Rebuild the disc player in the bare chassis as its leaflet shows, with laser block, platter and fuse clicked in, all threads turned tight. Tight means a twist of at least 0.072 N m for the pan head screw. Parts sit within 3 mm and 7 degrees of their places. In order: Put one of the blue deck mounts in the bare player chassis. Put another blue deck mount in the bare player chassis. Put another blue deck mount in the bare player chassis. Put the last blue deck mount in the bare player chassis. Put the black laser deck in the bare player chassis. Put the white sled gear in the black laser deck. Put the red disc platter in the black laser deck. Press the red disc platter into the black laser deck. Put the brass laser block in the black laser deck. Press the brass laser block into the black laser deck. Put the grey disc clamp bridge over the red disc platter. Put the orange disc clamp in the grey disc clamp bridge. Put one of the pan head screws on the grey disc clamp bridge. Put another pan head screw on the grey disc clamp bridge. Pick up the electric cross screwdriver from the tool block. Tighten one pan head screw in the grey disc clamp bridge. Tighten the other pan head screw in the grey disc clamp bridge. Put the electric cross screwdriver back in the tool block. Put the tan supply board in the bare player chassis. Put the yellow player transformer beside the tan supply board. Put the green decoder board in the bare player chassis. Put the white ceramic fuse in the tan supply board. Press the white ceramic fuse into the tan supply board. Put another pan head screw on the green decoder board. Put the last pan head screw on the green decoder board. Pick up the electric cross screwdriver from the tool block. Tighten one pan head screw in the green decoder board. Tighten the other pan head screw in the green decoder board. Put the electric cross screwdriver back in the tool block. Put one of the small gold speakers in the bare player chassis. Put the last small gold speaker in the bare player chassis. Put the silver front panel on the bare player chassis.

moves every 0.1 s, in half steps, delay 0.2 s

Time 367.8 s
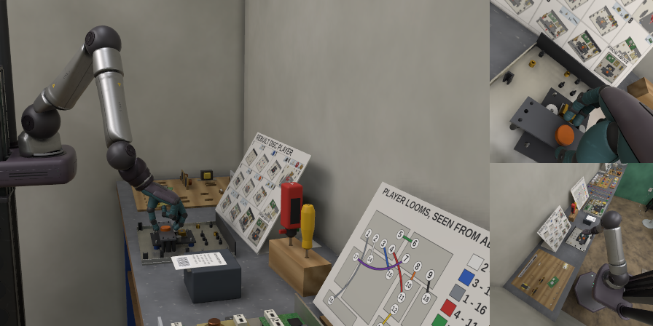C512 R447621611500600501597500525038t515521624i524574625m506575625r490540561l478540555e399498645

R497488501r500500502
R497468503m500499500l501500501
R492458527r500501501
R479462569r500501501
R467476605r500501501
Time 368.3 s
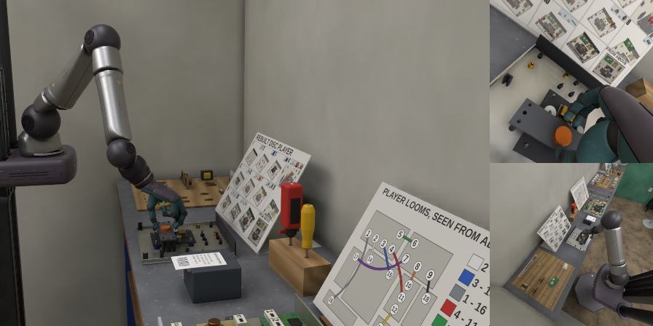C512 R446617613500600501597500525036t515521624i524573626m506573625r490539565l479539559e398495647

R461488624
R464494616
R470498595
R478498564502500501500
hold
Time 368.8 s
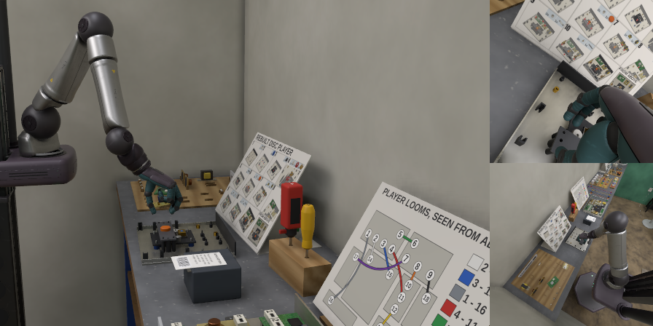C512 R440615633500600501597499525036t515521624i524573626m506573625r490540566l479539559e390487657

R494500513
hold
hold
hold
hold
Rt500496501i499504501m500496498
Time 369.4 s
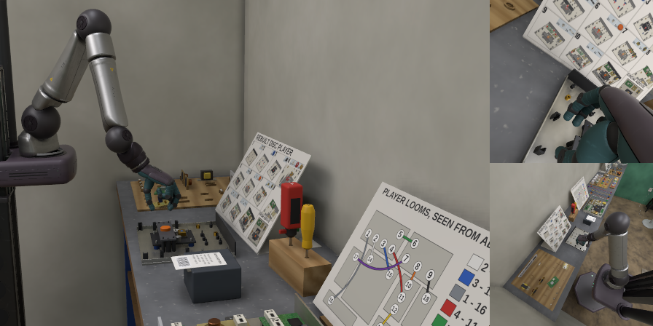C512 R439615637500600502597500525036t515521624i524573626m506573625r490540566l479539559e389486658

Rt500486502i497515502m499483488
Rt500476501i496526500m499472468
Rt500473498i495526497m500478459
Rt500480497i494516496m501490466
Rm501498485
Rm500499494
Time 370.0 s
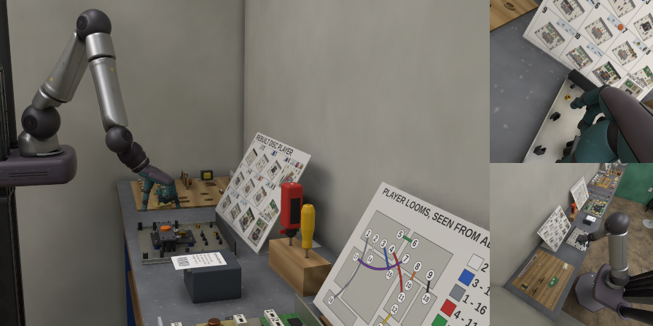C512 R439615637500600502597500525067t515491624i518604625m506544581r490540566l479539559e389486658

Rm500500497
hold
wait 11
R503494516500496500500t500512502i500488502
R510488537500492500500t500517500i500483498
R518484571499482497500t500514498i500485496
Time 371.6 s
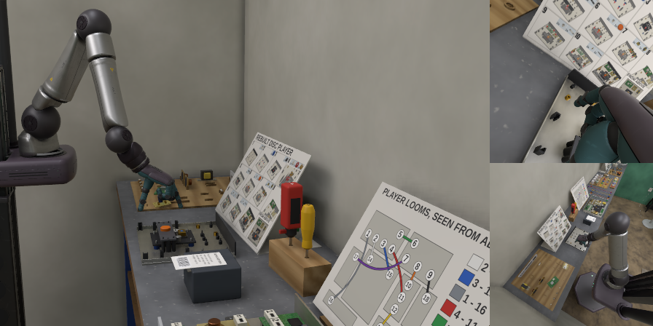C512 R439615637500600502597500525071t515488623i516605624m506543574r490540566l479539559e389486658

R523484601499474497500t500510493i500487486
R522486631501466496500t500511486i500488485
R517490646501462496500t500510486i501490489
R508494655501460496500t501511490i501491496
R501496657501460496500t501511495i501489499
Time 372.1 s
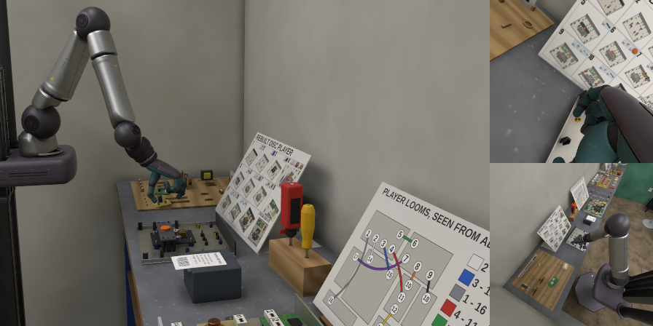C512 R443613655501600501592499539033t516512614i516577610m506543574r490540566l479539559e387483665

R490500658501462496500t501509498i501495500
R480504659501464496500t501509499i501495500
R469508658501468498500i501496500
R461510658503472499500t500497500i500497499
R453510657503478499500t499497499i500495498m500500498r500500499l500500499
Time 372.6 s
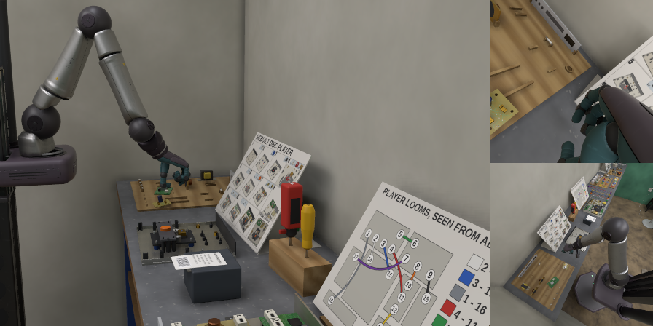C512 R443613687503600502578496562013t517527606i518566608m506543574r490540566l479539559e386482674

R443512656503484499500t500501500i500499500m500501500r500500501l500499500
R433512653m500500501r500500501
R428512649t501504501m500500501
R421510647t500501500i500499500
R415508645t500503498i500496498m500500498r500501498l500501498
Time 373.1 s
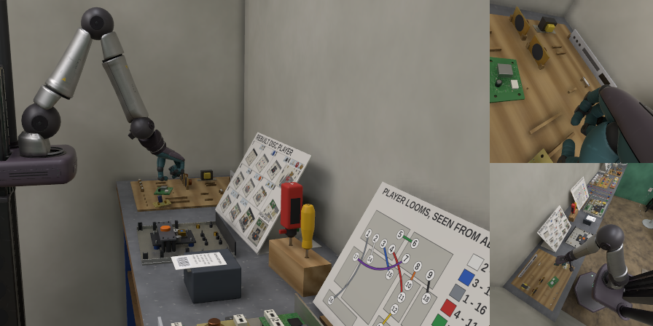C512 R433615719503600503570495572010t517528606i518563608m506543574r490540566l479539560e383483689

R412506642t500501500i500501500m500501500r500501500l500501500
R408502641i500501500m500500501
R406500638i500502501r500500501l500500501
R405498636
R408498635
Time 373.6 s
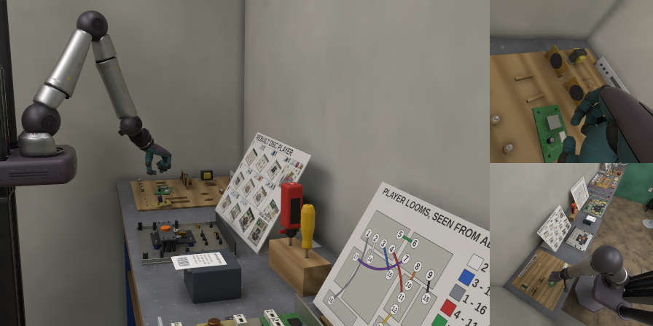C512 R416617748503600503569495572008t517530606i518563607m506543574r490541566l479539559e370484710

R412500628
R426512609
R444526585
R467540552e456544560
R483544526
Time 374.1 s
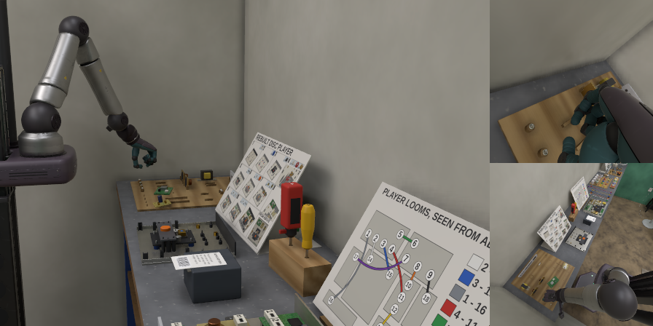C512 R398619776503600503570495572008t517530607i518564608m506543574r490541566l478539559e350490726

R495534509
R498518499
hold
hold
hold
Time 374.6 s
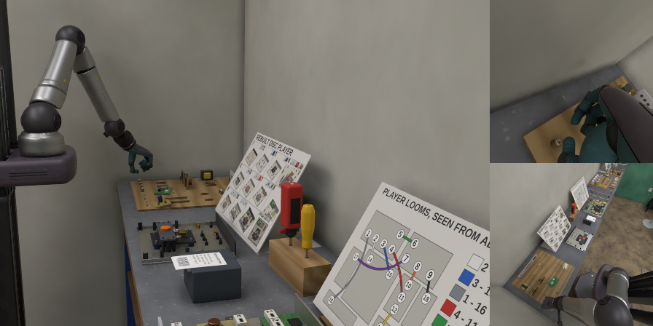C512 R397625779503600503570495572008t517530607i518564608m506543574r490541566l478539559e348495732

hold
hold
R501498496
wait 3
R498512493
R497526491
R497532489
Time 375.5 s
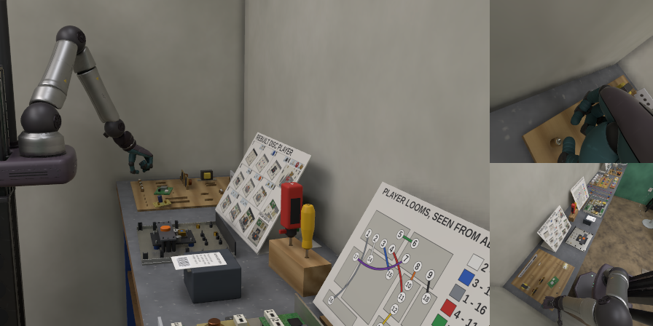C512 R397625779503600504569495572008t517530607i518564608m506543574r490541566l478539559e348495732

R498528493
R499522496
R499518497
R499514497
hold
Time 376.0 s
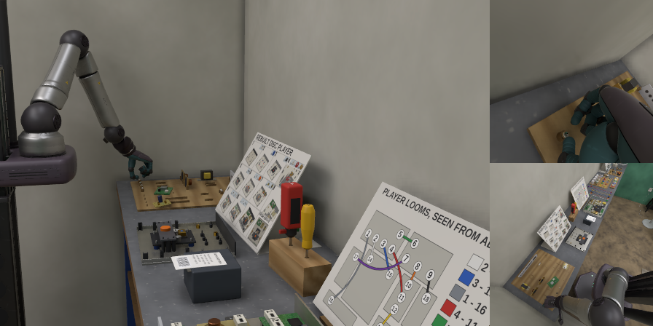C512 R397631778503600503569495572008t517530607i518564608m506543574r490541566l478539559e350499736

hold
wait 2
Rt500505500i500495500
hold
Ri500495500
Rt500498499i501495500
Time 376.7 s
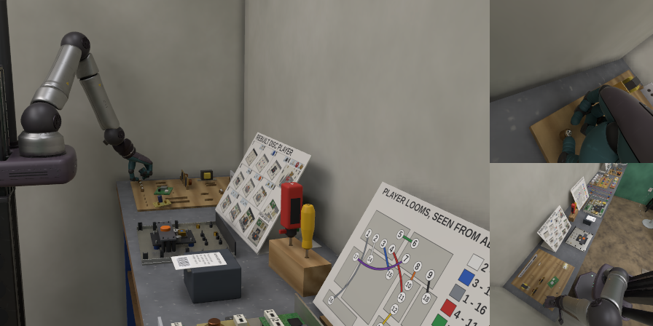C512 R396632778503600503569495572005t517532607i518561608m506543574r490541566l478539559e351500736

Ri500495500
Ri500495500
Ri500495500
Rt500503499i500498498m500500499r500500499
Rt501505499i501496497m500500497r500500497l501500498
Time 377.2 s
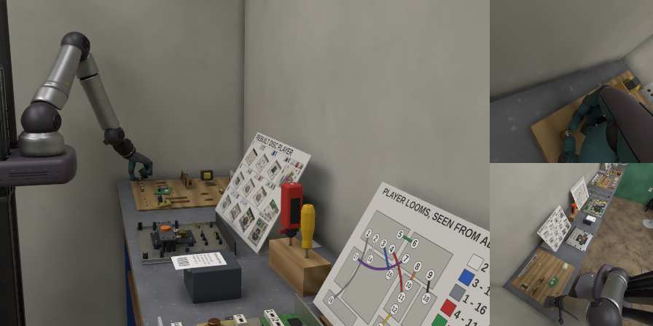C512 R397632778503600504569495572003t517531606i519554609m506543574r490541566l478539559e351500736

Rt501506498i501495496m500500497
Rm500500497r500500497l501500497
Rt500505498i501493496m500500497r500500497
Rm500500497l500500498
Rm500500497r500500497l500500498
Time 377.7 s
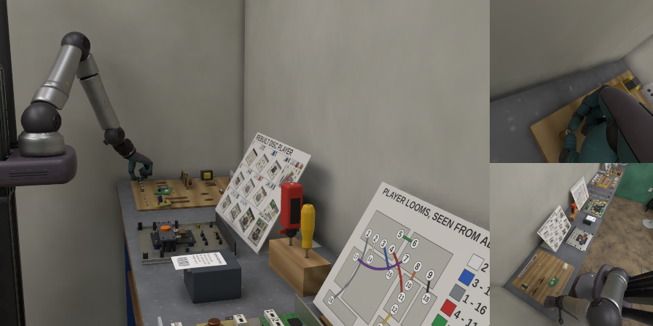C512 R397632778503600503570495572000t518535605i519554608m506543571r490541563l479539557e351500736

Rm500500497l500500498
Rm500500497r500500497l500501498
hold
Rm500501497r499501498l500501498
R499498497
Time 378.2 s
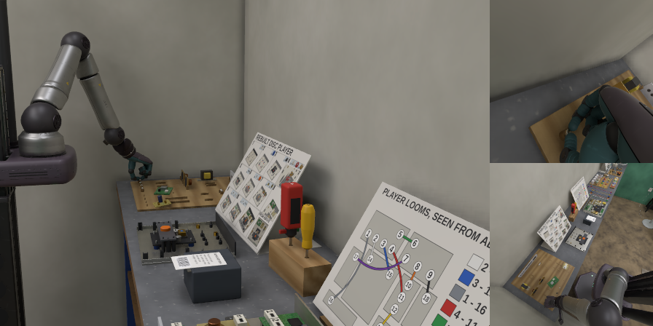C512 R397632778503600503570495572000t517535605i519554608m506543565r491540558l479540553e351500736

R499490497
R499482497m500501499r500501499l500501499
R499474497
R501468498
R504458495
